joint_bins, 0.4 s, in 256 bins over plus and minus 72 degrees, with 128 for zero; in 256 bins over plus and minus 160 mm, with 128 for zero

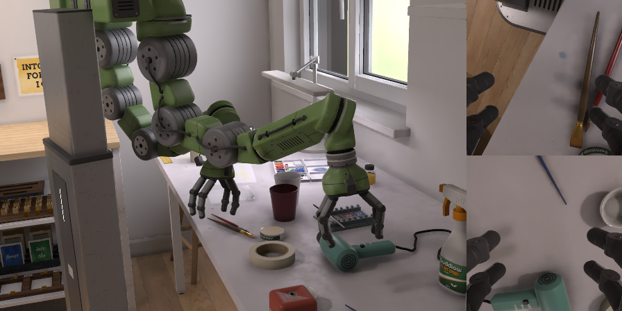R joints 71 8 60 48 130 134 -91, 248 -697 140, 5 -16 -99, -86 49 -13, 82, tips 18 -49 146, 18 49 147, -18 49 147, -18 -49 147. L joints -71 3 34 79 122 161 18, 173 -222 65, -20 -5 -98, 95 21 -21, 95, tips 19 56 146, 18 -55 147, -18 -55 146, -18 55 147. Torso joints 650. Base. Camera -527 -1574 649, 48 84 -27, 86 -51 -5

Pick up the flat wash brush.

128 128 128 128 128 128 128 167 128 128 128 128 128 128 128 128 128 128 128 128 128 129 125 130 130 126 130 192 128 128 128 128 128 128 128 128 128 128 128 128 128 128 128 128
